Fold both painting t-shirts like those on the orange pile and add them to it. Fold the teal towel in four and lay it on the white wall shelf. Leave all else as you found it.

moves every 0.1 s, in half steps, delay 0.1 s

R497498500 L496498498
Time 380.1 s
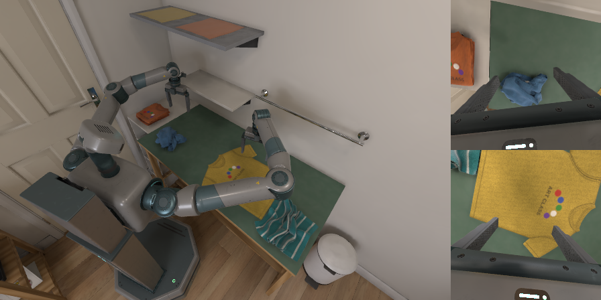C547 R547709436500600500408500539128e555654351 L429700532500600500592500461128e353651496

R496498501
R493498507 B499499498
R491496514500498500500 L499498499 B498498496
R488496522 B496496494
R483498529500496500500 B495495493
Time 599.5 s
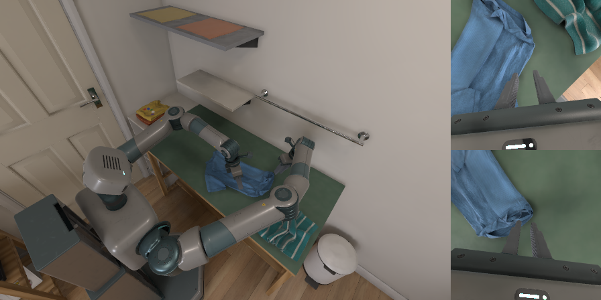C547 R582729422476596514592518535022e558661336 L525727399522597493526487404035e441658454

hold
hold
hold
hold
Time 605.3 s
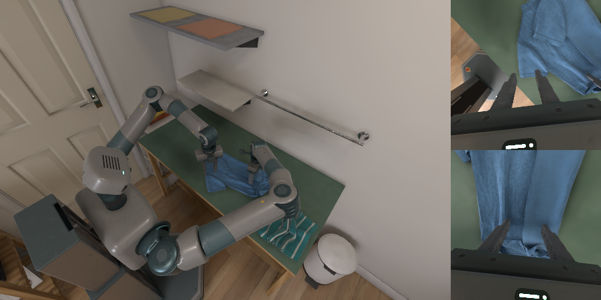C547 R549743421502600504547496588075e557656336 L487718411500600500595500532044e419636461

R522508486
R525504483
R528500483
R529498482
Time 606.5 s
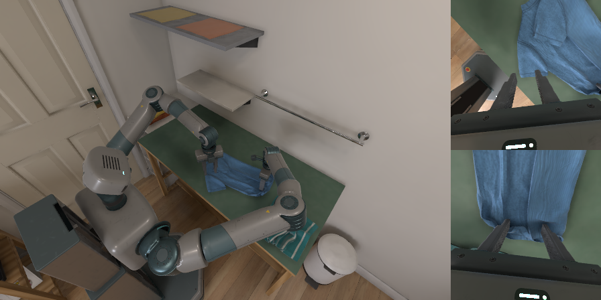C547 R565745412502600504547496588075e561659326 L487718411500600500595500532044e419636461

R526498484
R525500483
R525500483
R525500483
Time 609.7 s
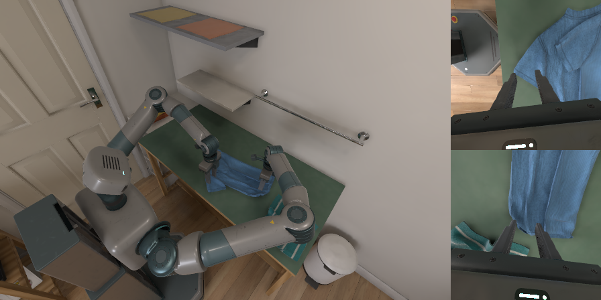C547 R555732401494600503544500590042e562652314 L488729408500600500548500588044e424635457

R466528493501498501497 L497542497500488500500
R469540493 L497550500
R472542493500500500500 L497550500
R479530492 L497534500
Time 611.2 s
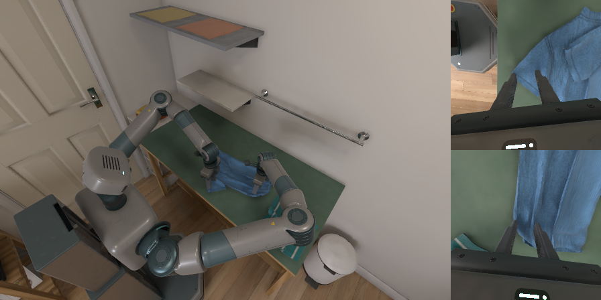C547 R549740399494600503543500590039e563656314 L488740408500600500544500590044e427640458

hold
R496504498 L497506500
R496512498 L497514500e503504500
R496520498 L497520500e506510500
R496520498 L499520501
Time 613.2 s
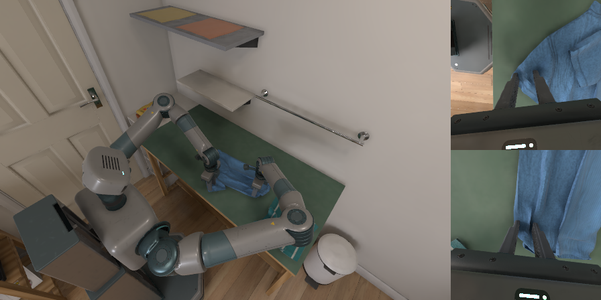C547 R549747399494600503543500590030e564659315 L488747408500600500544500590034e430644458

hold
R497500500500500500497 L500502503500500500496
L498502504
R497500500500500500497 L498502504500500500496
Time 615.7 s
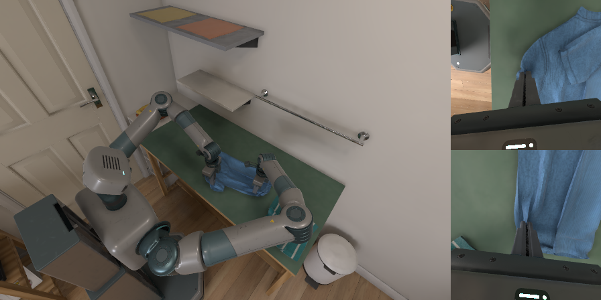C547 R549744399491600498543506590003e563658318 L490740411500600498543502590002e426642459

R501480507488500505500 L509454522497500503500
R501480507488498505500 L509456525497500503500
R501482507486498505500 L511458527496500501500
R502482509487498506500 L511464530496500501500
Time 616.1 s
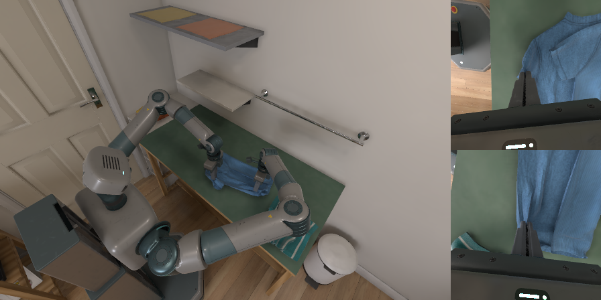C547 R550741400488599491542514590003e561657323 L492733415498600496543504590002e424640460

R502484511487500506500 L514468533496500501500
R502486511488500505500 L515472535
R502488511487500504500 L517476536497500503500e497504503
R504490513487500504500 L516482539e500506503
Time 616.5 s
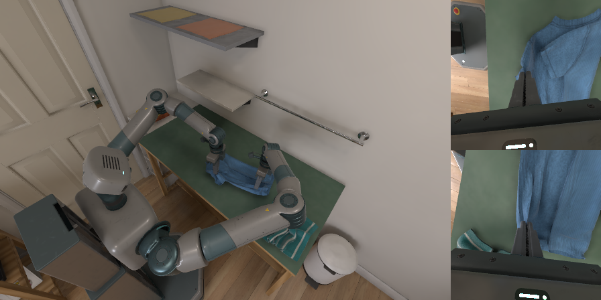C547 R550738402484597483542522588003e560657330 L495728421497600494543507590002e422640461

R504490513487500506500 L516484542496500501500e501510504
R504492513488500505500 L516488539
R502494509493500504500 L511492527
hold
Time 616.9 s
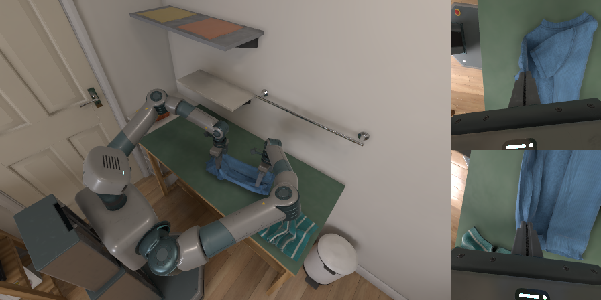C547 R551737405481595477541529586003e557658336 L498726428496600492543509590002e422641462

L500496503
hold
hold
hold
hold
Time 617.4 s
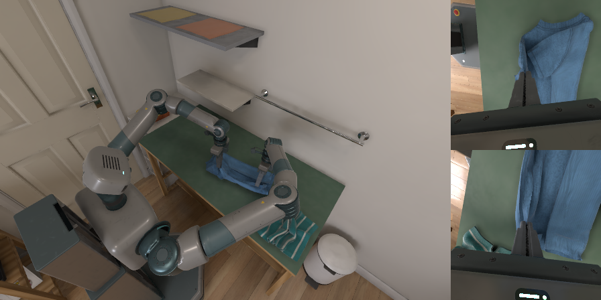C547 R552737405481595477541529586003e557658337 L498725428496600492543509590002e422641462

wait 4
R501500507494500503500 L504502513499500501500
R506500516490500504500 L511504527497500503500
R509504522488498505500 L516506539494500503500
R509504525488498505500 L516508542
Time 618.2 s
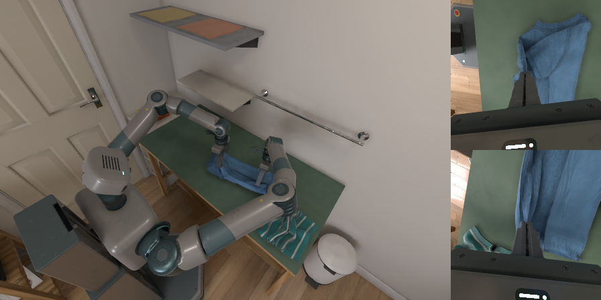C547 R553738407479594472540534585003e555660342 L500726432495599490543511590002e423643463

R507504520488498505500 L516512539496500501500
R506502519487500506500 L515516535
R508504517486500505500 L515522535499500501500
R506506519486500505500 L515524535499500501500
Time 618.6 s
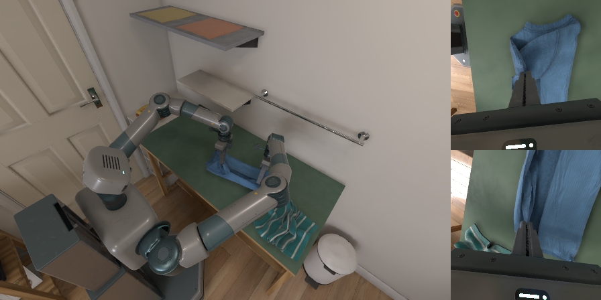C547 R555738411475591465538542582003e551664352 L503729439494599488543513589002e424648463

R505508514488498505500 L514526530496500501500
R502506511490498504500 L510528523
R502508509490500504500 L507528520
R501508507490500504500 L508528517499500501500
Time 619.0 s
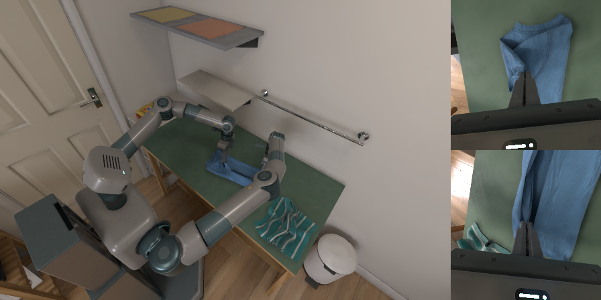C547 R556740413473587459536549579003e545668361 L505734444494599486543515589002e426653464

R500506506490500504500 L503528516
R500506503493498504500 L502526514
R500506503494500503500 L501526513497500500500
R499504501496500501500 L499524511
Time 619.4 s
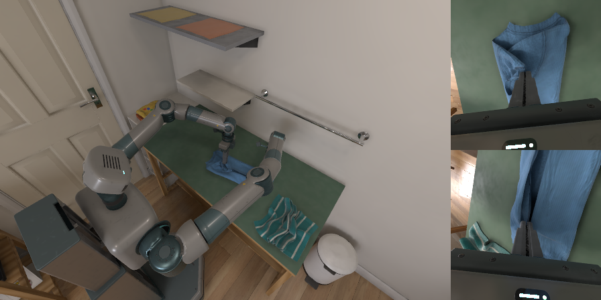C547 R556742415471584455535553577003e540673368 L506739446493599485543517589002e427657464

L500516508
R497500497
hold
hold
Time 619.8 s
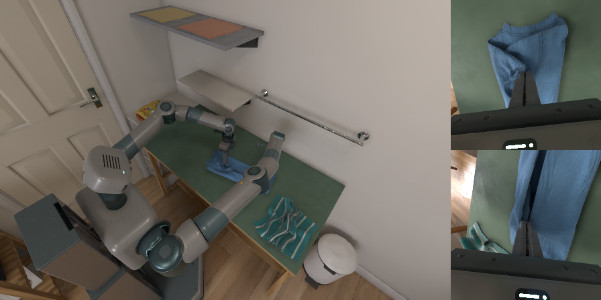C547 R556742415470584454535554576003e539675370 L506741448493598484543517589002e427659465

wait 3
R496498496
R495498494 L500498497
hold
hold
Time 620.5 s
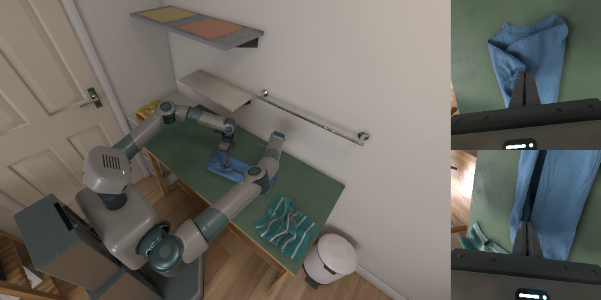C547 R556742415471584454535554576003e539674369 L507741448493598484543517589002e427659464

hold
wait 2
R497498497501500499510 L499498501500500500510
R500496500 L501498504
R501496501504500499500 L503498506
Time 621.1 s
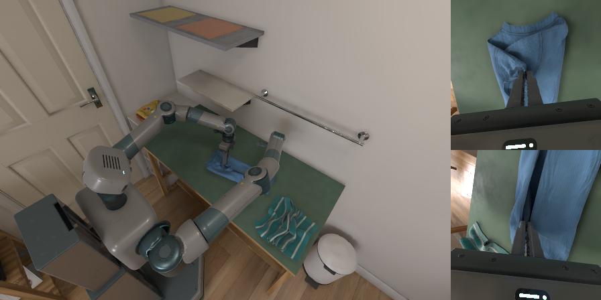C547 R556742415471584454535554577013e539674369 L507741448493598484543517589012e428659464

R500496503506500497505 L503498506500500500507
R500496503507500496500 L501498507
R498494504507500496506 L501496507500500500506
R500494506507500496500 L502496509
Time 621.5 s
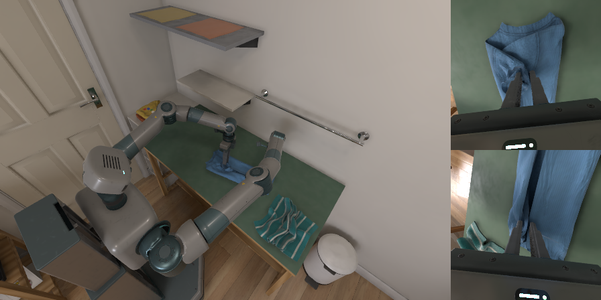C547 R557742416472586457536550579024e541672367 L507741449493598484543517589025e428659464

R501492507509500495500 L504492510
R502482509513500494500 L504480510504500499500
R505468512517500492500 L505466512507500496500
R506458513519502491500 L505454512510500496500
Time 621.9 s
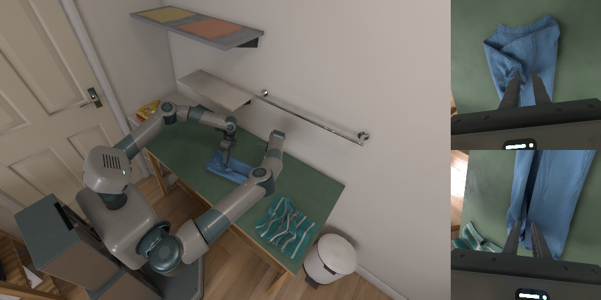C547 R558739418475590463537544582024e544668363 L508739451493599486543516589025e428658464

R506456513520502490494 L501452507512500495494e498464491
R504466499523502490500e531454442 L493460480512500495500e493460493
R501476477525500489494 L483470448510500493492e488458495
R498482462526502487500 L475476425509500495500
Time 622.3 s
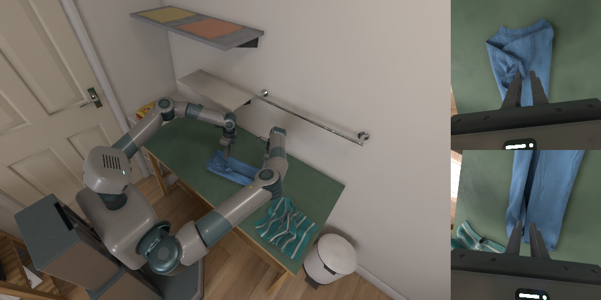C547 R559734418481595476541530586012e549659352 L508732449496600492543509590013e426650463

R495482456527502489497 L474478418509500495495
R495482456527502489500 L472478418510500496500
R495484459526500490500 L474480424510500496500
R496488471517500492500 L480486445
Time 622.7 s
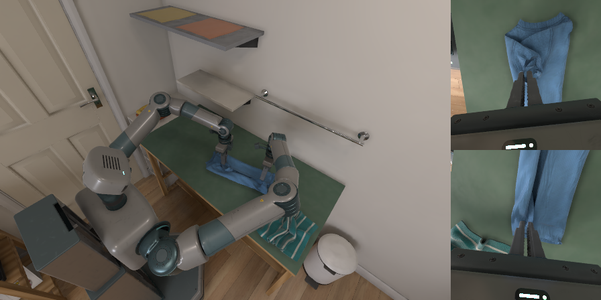C547 R559731411489599492543513590007e558653332 L504728435499600499543501590007e425643461

R495492486
hold
hold
L497498500
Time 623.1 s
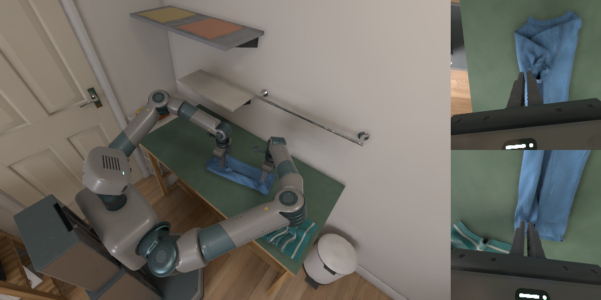C547 R559730409490599495543509590007e559652328 L503728432500600500543500590007e425641460

hold
hold
L496498498
R499496501 L496498498
hold
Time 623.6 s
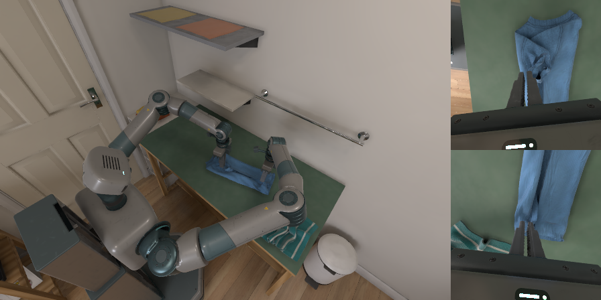C547 R559730409490599495543509590007e559652328 L503728431500600500543501590007e425641460

hold
hold
R503494500500504497500 L489512499501500499504
R508492500500506494504 L480526499501500499493
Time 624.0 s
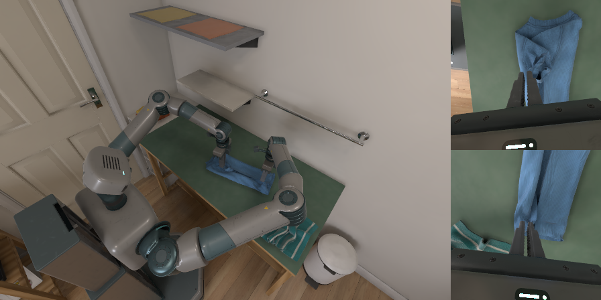C547 R559730409490599495543509590007e559652328 L502728431500600500543500590011e424641460

R513488502500508492500 L475538499
R514488501499508490503 L473540500
R515488502499510490500 L472542499
R515488502499510490503 L475540499e492518512
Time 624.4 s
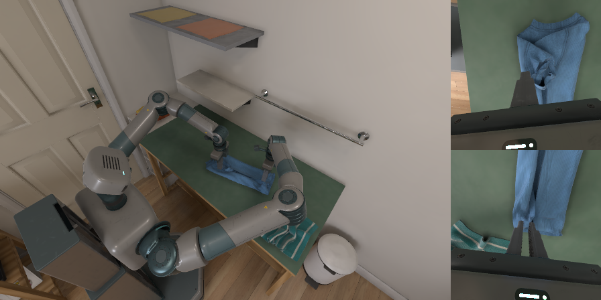C547 R562728410495600495548507587013e558650328 L498735431500600500543500590000e422644463

R512488505499512493500 L484536503e497518508
R511490506499512496503 L494528508e503518506
R512492508499514499500 L502524509e508522503
R511492509500514500503 L506520513e508520503
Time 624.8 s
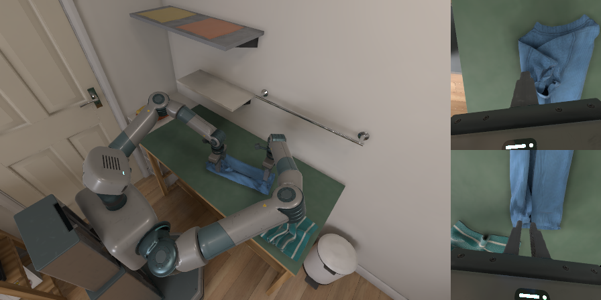C547 R564727411498600495555506583019e557649330 L497741432500600500543500590000e422646464

R507492507500518500500 L510514518e510520502
R505492506500520497503 L516506523e508516500
R504492504500520497500 L520500528
R504494504500520497504 L521498529
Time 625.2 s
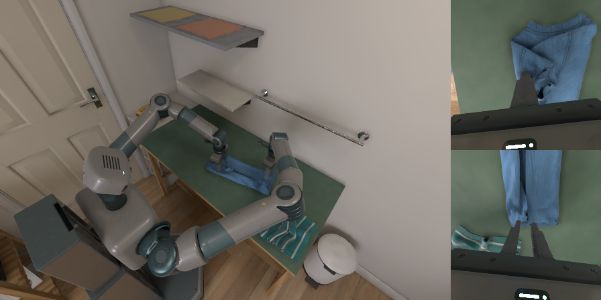C547 R566726412498600495564505577025e557648331 L499743436500600500543500590000e423649464

R504494504500522500500 L523498531
R504494504499522499503 L523498528
R506494503499522499500 L523498528
R504494504499522499500 L521498529
